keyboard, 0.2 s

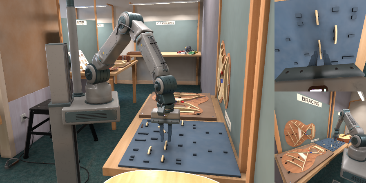R 104 434 952, 0 100 1, -98 0 21, 18. Base. Camera 482, -1 24 97, 100 3 0

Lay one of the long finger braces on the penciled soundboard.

> a1 f10 k1
